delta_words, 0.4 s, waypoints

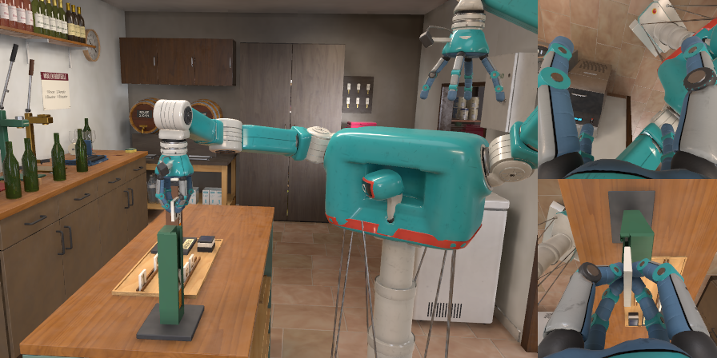R -213 275 983, 0 100 0, -66 0 75, 7, tips 0 -10 123, 11 0 122, 0 10 123, -11 0 122. L 393 4 909, 0 100 0, -82 0 58, 126, tips 0 73 123, 73 0 123, 0 -73 123, -73 0 123. Base. Camera 574, 0 20 98, 100 -2 0

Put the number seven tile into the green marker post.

R right 1 down 18 tipaway 0 close 7t500512493i482500488m500479487r518500489 L right 0 tipaway 0 B500500499
